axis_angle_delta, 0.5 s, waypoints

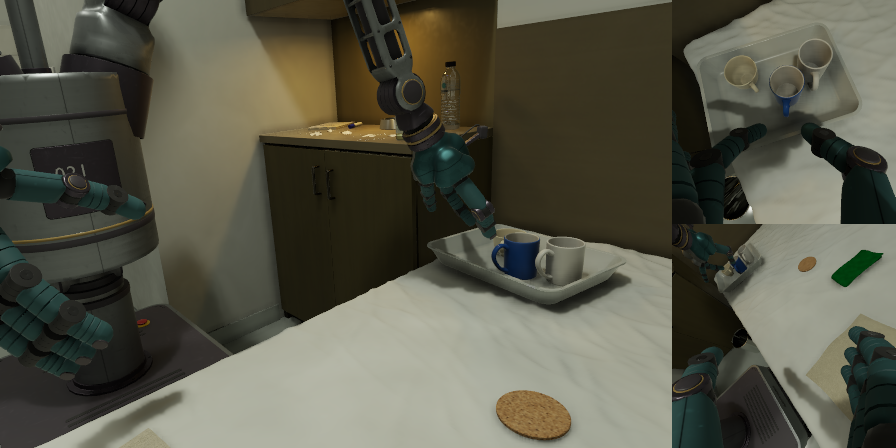R 603 -85 759, 18 73 -66, 72 -56 -42, 202, tips 0 -119 232, 37 116 235, 0 116 235, -37 116 235. L 639 690 629, 22 47 -85, 88 -48 -4, 57, tips 0 43 232, 37 -164 207, 0 -41 234, -37 -164 207. Camera 1202 -207 952, -73 62 -29, 66 75 -7

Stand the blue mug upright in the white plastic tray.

right position: 0.0 0.0 0.0; rotation: -0.39 -0.81 -0.43 0.2; thumb: 0.0 0.0 0.0; index: 0.0 0.0 0.0; middle: 0.0 0.0 0.0; ring: 0.0 0.0 0.0
left position: -4.8 -3.9 7.3; rotation: -0.57 0.72 0.39 0.9; gripper: 6.2; thumb: 0.0 0.3 0.0; index: 0.0 0.0 0.0; middle: 0.0 -0.3 0.0; ring: 0.0 0.0 0.0
